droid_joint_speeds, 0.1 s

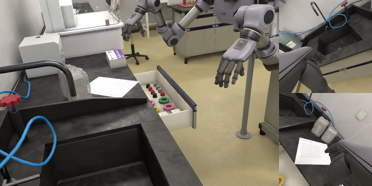R joints 32 24 123 27 -115 14, 514 -349 1049, 0 0 -100, 100 0 0, 96, tips 15 -12 123, 26 105 124, 5 106 125, -16 106 122, -40 102 103. L joints 41 29 99 29 -102 5, 593 428 1051, 0 0 -100, -100 0 0, 96, tips 15 12 123, 26 -105 124, 5 -106 125, -16 -106 122, -40 -102 103. Torso joints 408. Base. Camera 1289 982 1437, -45 -78 -44, -84 54 -9

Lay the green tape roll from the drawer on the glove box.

[0.00, -0.02, 0.00, -0.02, -0.01, -0.01, 0.00, 0.000, 0.000, 0.000, 0.000, 0.000, 0.000, 0.000, 0.000, 0.000, 0.000, 0.000, 0.000, 0.000, 0.000, 0.000, 0.01, 0.01, -0.01, 0.00, 0.00, -0.01, 0.00, 0.000, 0.000, 0.000, 0.000, 0.000, 0.000, 0.000, 0.000, 0.000, 0.000, 0.000, 0.000, 0.000, 0.000, 0.000, 0.000, 0.008, 0.015, 0.03]
